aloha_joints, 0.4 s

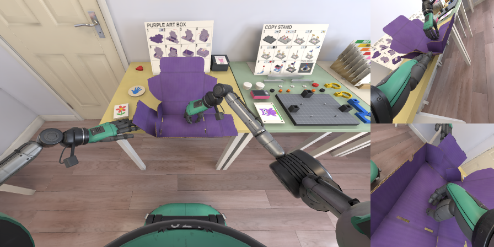R joints 44 17 -36 79 61 -77 -61, 534 -42 778, 11 -2 -99, 3 100 -2, 14, tips 15 32 124, 21 61 125, 4 61 126, -12 62 122, -27 64 110. L joints -18 59 7 115 93 -45 -51, 406 275 793, 14 -18 -97, -61 76 -23, 28, tips 55 -104 75, 27 -142 99, 4 -153 102, -18 -145 97, -40 -123 85. Torso joints 236. Base. Head 0 45. Camera 134 0 1280, 61 0 -79, 0 -100 0
[-0.310, 1.034, 0.124, 2.001, 1.624, -0.792, -0.886, 0.30, 0.055, -0.104, 0.075, 0.027, -0.142, 0.099, 0.004, -0.153, 0.102, -0.018, -0.145, 0.097, -0.040, -0.123, 0.085, 0.768, 0.302, -0.627, 1.373, 1.073, -1.340, -1.065, 0.15, 0.015, 0.032, 0.124, 0.021, 0.061, 0.125, 0.004, 0.061, 0.126, -0.012, 0.062, 0.122, -0.027, 0.064, 0.110, 0.236, 0.000, 0.000, 0.000, 0.001, 0.785]

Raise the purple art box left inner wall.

[0.188, 0.999, -0.233, 1.873, 1.625, -1.013, -0.922, 0.30, 0.055, -0.104, 0.074, 0.027, -0.144, 0.096, 0.004, -0.152, 0.103, -0.018, -0.145, 0.097, -0.040, -0.123, 0.085, 0.765, 0.294, -0.639, 1.346, 1.059, -1.324, -1.074, 0.26, 0.015, 0.032, 0.124, 0.022, 0.082, 0.128, 0.004, 0.062, 0.125, -0.012, 0.062, 0.122, -0.027, 0.064, 0.110, 0.235, 0.000, 0.000, 0.000, 0.002, 0.785]
